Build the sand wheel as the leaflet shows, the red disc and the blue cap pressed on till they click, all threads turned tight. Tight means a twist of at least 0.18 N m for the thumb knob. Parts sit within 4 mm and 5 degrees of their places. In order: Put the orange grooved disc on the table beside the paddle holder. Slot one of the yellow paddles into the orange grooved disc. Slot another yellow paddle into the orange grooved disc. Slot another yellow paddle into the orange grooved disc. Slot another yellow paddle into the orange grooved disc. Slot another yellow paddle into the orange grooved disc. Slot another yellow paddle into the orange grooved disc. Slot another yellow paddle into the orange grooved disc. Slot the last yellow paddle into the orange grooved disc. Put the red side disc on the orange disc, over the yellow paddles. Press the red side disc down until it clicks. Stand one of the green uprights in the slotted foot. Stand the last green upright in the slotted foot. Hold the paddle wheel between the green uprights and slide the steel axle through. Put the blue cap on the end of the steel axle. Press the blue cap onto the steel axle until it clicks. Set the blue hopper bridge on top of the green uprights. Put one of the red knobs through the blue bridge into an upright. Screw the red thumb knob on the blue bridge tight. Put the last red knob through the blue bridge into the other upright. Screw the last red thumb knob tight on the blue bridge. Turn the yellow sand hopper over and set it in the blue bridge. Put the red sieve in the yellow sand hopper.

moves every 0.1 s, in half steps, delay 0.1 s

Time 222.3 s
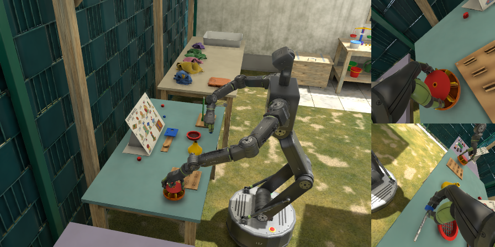C531 R556795730500600505486505401008t516534624i524557625m507557625r490543556l478542551e614729798 L495793579499600500599501487082t515501625i524404625m506404625r490458556l478458551e591720575

L502472501
hold
hold
hold
L505496503
R501496502
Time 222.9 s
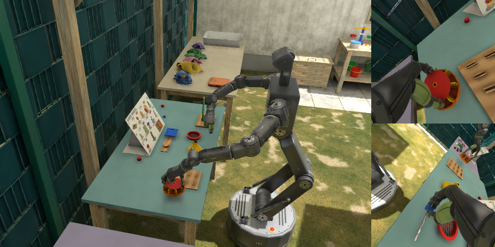C531 R556795730500600505486505401008t516534624i524557625m507557625r490543556l478542551e614729798 L495787579499600500599501487082t515501625i524404625m506404625r490457556l478458551e592718573

R489490505499504498500
R473480507501506496500
R452468513502512491500
R432458516501516489500
R418450520501520487500
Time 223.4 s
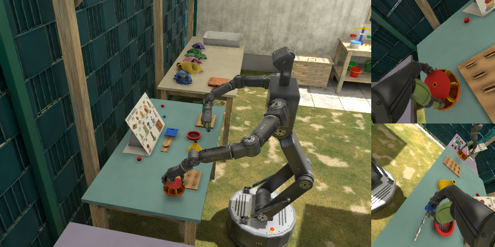C531 R550791732504600505481506402008t516534624i524557625m507557625r490543556l478542551e611727795 L495787579499600500599501487082t515501625i524404625m506404625r490457556l478458551e592718573

R413444521503520487500
R416446520503520487500 L502494501
R427452520503518489500
R446464516502514493500
R466476511501508496500
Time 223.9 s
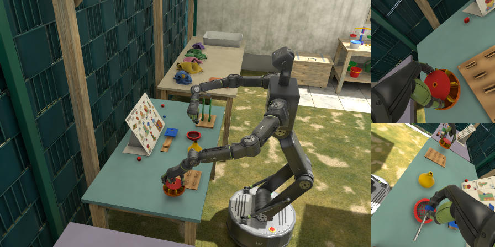C531 R527778737518598504465511407008t516534624i524557625m507557625r490543556l478542551e596720779 L495787579500600500599501487082t515501625i524404625m506404625r490457556l478458551e592718573

R485488506501504498500
R499494502
hold
hold
hold
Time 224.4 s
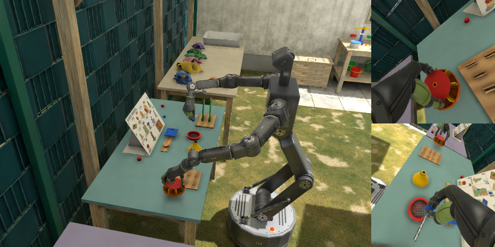C531 R522775738521598505461512409008t516534624i524557625m507557625r490543556l478542551e593718773 L495787579499600500599501487082t515501625i524404625m506404625r490457556l478458551e592718573

hold
R505498503
hold
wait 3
B500499500
B500498501
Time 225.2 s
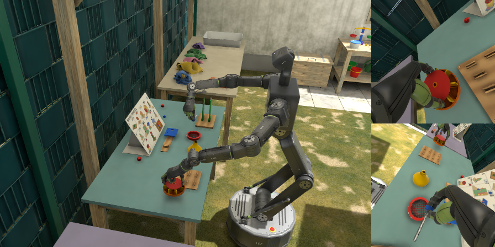C531 R523775738520598505461512409008t516534624i524557625m507557625r490543556l478542551e593718773 L495787579499600500599501487082t515501625i524404625m506404625r490457556l478458551e592718573

B500497501
B500496501
B499495502
B499495502
Lt504455495i498525500 B500494502
